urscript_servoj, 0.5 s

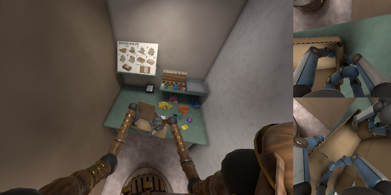R joints -30 -10 30 104 41 -73 21, 565 -116 46, 34 56 -75, 90 -43 9, 144, tips 0 -88 178, -13 0 156, 3 76 179, -45 1 177. L joints -12 16 -13 83 -4 -94 -50, 655 50 33, 14 8 -99, -27 96 4, 0, tips 0 9 178, 36 -5 173, 2 30 106, -11 -2 179. Torso joints 529. Base. Head -8 47. Camera 110 -13 973, 67 -10 -74, -14 -99 0
servoj([-0.5239, -0.1780, 0.5167, 1.8209, 0.7071, -1.2813, 0.3677]) # right
rq_move(67) # right
set_thumb([0.000, -0.088, 0.178]) # right
set_index([-0.013, 0.000, 0.156]) # right
set_middle([0.003, 0.076, 0.179]) # right
set_ring([-0.045, 0.001, 0.177]) # right
servoj([-0.2039, 0.2801, -0.2275, 1.4565, -0.0705, -1.6324, -0.8785]) # left
rq_move(255) # left
set_thumb([0.000, 0.009, 0.178]) # left
set_index([0.036, -0.005, 0.173]) # left
set_middle([0.002, 0.030, 0.106]) # left
set_ring([-0.011, -0.002, 0.179]) # left
set_torso([0.529])
set_base([0.000, 0.000, 0.0000])
set_head([-0.1451, 0.8283])

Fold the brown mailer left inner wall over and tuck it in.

servoj([-0.5230, -0.1768, 0.5200, 1.8023, 0.7305, -1.2718, 0.3329]) # right
rq_move(87) # right
set_thumb([0.000, -0.087, 0.178]) # right
set_middle([-0.007, 0.061, 0.178]) # right
set_ring([-0.062, -0.002, 0.180]) # right
servoj([-0.2159, 0.2819, -0.2399, 1.4113, -0.1036, -1.6076, -0.8497]) # left
set_thumb([0.000, 0.005, 0.176]) # left
set_index([0.032, -0.003, 0.171]) # left
set_middle([-0.002, 0.025, 0.113]) # left
set_ring([-0.006, 0.000, 0.176]) # left
set_torso([0.528])
